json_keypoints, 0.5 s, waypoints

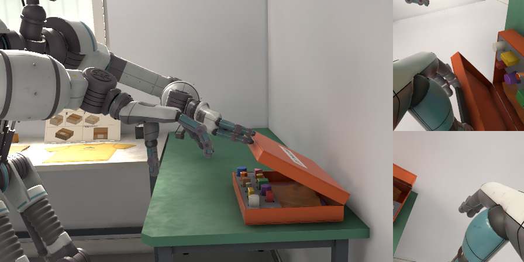R 699 -178 223, 36 7 -93, 91 17 37, 119, tips 21 -14 152, 30 128 154, 5 130 155. L 742 172 212, 85 39 -36, -44 89 -9, 71, tips 22 -10 153, 30 -105 155, 6 -99 154. Camera 1138 -1028 461, -41 89 -18, 91 41 -4
{"right": {"points": [655.3, -186.6, 334.1, 635.5, -190.2, 196.9, 762.5, -166.7, 248.3], "thumb": [21.2, -13.6, 151.8], "index": [30.1, 127.8, 154.2], "middle": [5.4, 129.9, 154.5]}, "left": {"points": [639.7, 125.1, 254.7, 721.3, 212.4, 207.7, 761.9, 131.0, 215.6], "thumb": [21.6, -10.1, 153.2], "index": [30.2, -104.9, 154.7], "middle": [5.6, -99.0, 153.7]}}

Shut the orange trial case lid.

{"right": {"points": [655.7, -186.9, 334.1, 635.8, -190.5, 196.9, 762.8, -167.0, 248.4], "thumb": [21.2, -13.7, 151.4], "index": [30.1, 129.3, 153.8], "middle": [5.5, 130.1, 154.5]}, "left": {"points": [620.1, 113.9, 211.0, 702.9, 193.6, 159.4, 737.1, 125.6, 165.8], "thumb": [22.6, -24.4, 152.1], "index": [30.0, -95.0, 154.5], "middle": [5.7, -98.7, 154.2]}}
